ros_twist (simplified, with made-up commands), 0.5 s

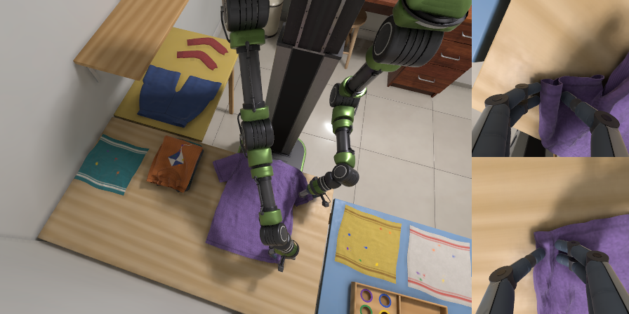R 642 124 19, 18 -1 -98, 0 -100 0, 15, tips 0 -16 145, 12 15 147, -12 16 146. L 353 196 17, 1 -1 -100, 50 -87 1, 30, tips 0 25 145, 12 -22 146, -12 -23 146. Base. Camera 727 -52 1081, -39 -11 -91, -30 95 1

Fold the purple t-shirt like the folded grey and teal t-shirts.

right_twist: {linear: {x: 0.000, y: -0.009, z: -0.001}, angular: {x: 0.00, y: 0.00, z: 0.00}}
right_gripper: {position: 0.000}
right_thumb: {thumb_x: 0.000, thumb_y: 0.014, thumb_z: 0.000}
right_index: {index_x: 0.000, index_y: -0.015, index_z: 0.000}
right_middle: {middle_x: 0.000, middle_y: -0.008, middle_z: 0.001}
left_twist: {linear: {x: 0.003, y: -0.007, z: -0.001}, angular: {x: 0.00, y: 0.00, z: 0.00}}
left_gripper: {position: 0.018}
left_thumb: {thumb_x: 0.000, thumb_y: -0.007, thumb_z: 0.001}
left_index: {index_x: 0.000, index_y: 0.011, index_z: 0.001}
left_middle: {middle_x: 0.000, middle_y: 0.011, middle_z: 0.001}
cmd_vel: {linear: {x: 0.000, y: 0.000}, angular: {z: 0.000}}
